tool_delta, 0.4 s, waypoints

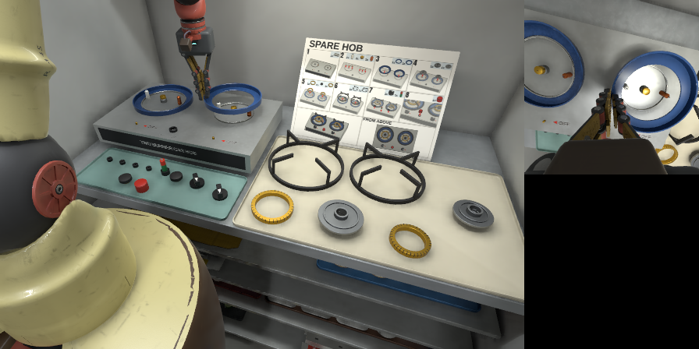R -181 425 872, 2 100 0, 100 -2 -8, 2. Base. Camera 1381, -1 66 75, 100 1 0

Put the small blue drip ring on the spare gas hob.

R500500506500500500498 B500500500
